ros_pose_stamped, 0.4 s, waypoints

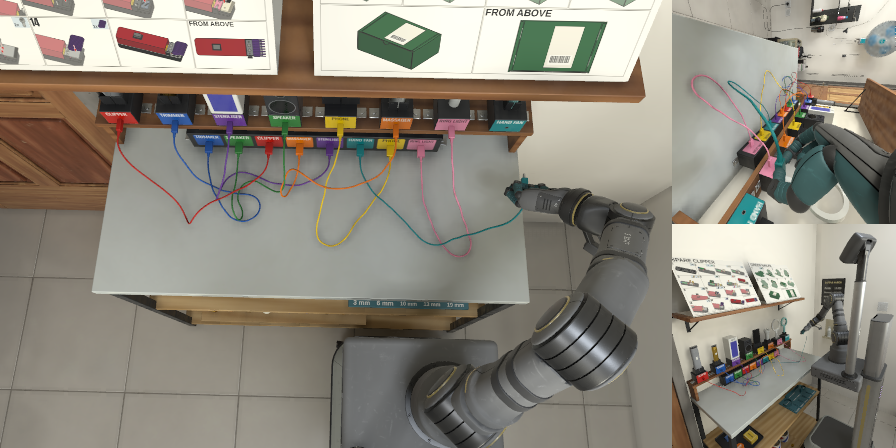R 457 -145 213, 71 -1 -71, 0 100 -1, 2, tips 14 28 90, 15 48 92, 6 38 53. Base. Camera 88 197 1145, 29 1 -96, 2 -100 0
pose: {position: {x: 0.4574, y: -0.1449, z: 0.2134}, orientation: {x: -0.002, y: 0.923, z: -0.005, w: 0.384}}
gripper: {position: 0.0025}
thumb: {thumb_x: 0.0144, thumb_y: 0.0282, thumb_z: 0.0905}
index: {index_x: 0.0152, index_y: 0.0485, index_z: 0.0918}
middle: {middle_x: 0.0058, middle_y: 0.0380, middle_z: 0.0530}
base: {forward: 0.0000, left: 0.0000, turn_left: 0.000}

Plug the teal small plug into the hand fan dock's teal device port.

pose: {position: {x: 0.5381, y: -0.1478, z: 0.1593}, orientation: {x: -0.002, y: 0.924, z: 0.000, w: 0.382}}
gripper: {position: 0.0000}
thumb: {thumb_x: 0.0165, thumb_y: 0.0435, thumb_z: 0.0817}
index: {index_x: 0.0185, index_y: 0.0346, index_z: 0.0831}
middle: {middle_x: 0.0058, middle_y: 0.0381, middle_z: 0.0530}
base: {forward: 0.0000, left: 0.0001, turn_left: 0.000}
